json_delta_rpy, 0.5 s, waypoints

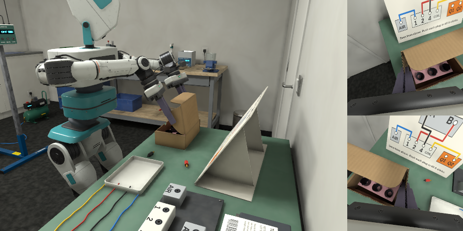R 565 -124 127, 50 9 -86, 25 -97 4, 2. L 564 93 126, 50 -9 -86, -24 -97 -4, 2. Base. Camera 913 -985 479, -35 87 -33, 93 37 0

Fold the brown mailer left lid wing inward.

{"right": {"position": {"x": -6.2, "y": 13.3, "z": -4.6}, "rotation": {"roll": 4.0, "pitch": -3.2, "yaw": -15.8}, "grip": 0.00}, "left": {"position": {"x": -5.7, "y": -13.0, "z": -4.7}, "rotation": {"roll": -3.7, "pitch": -3.3, "yaw": 16.3}, "grip": 0.00}}
